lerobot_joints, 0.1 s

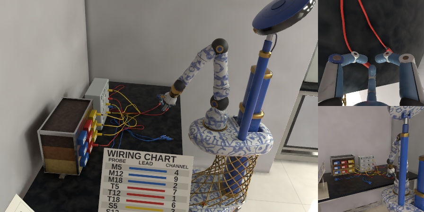R joints 54 5 35 146 105 -21 -18, 361 -190 30, 26 -42 -87, -42 -86 29, 20, tips 0 -18 131, 17 9 132, -13 11 130. Torso joints 468. Base. Camera 710 1411 990, -17 -85 -50, -99 15 7
{"j1.pos": 54.4, "j2.pos": 4.9, "j3.pos": 35.4, "j4.pos": 146.2, "j5.pos": 105.0, "j6.pos": -21.5, "j7.pos": -17.7, "grip.pos": 14, "thumb_x.pos": 0.0, "thumb_y.pos": -17.6, "thumb_z.pos": 130.7, "index_x.pos": 17.0, "index_y.pos": 9.5, "index_z.pos": 131.9, "middle_x.pos": -13.4, "middle_y.pos": 11.1, "middle_z.pos": 130.4, "t1.pos": 468.1, "forward.pos": 0.0, "left.pos": 0.0, "turn_left.pos": 0.0}

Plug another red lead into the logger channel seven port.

{"j1.pos": 50.7, "j2.pos": 7.5, "j3.pos": 36.9, "j4.pos": 142.8, "j5.pos": 112.8, "j6.pos": -30.9, "j7.pos": -9.9, "grip.pos": 15, "thumb_x.pos": 0.0, "thumb_y.pos": -19.6, "thumb_z.pos": 131.7, "index_x.pos": 16.8, "index_y.pos": 9.3, "index_z.pos": 131.8, "middle_x.pos": -15.4, "middle_y.pos": 11.1, "middle_z.pos": 131.4, "t1.pos": 468.0, "forward.pos": 0.2, "left.pos": 0.0, "turn_left.pos": 0.0}
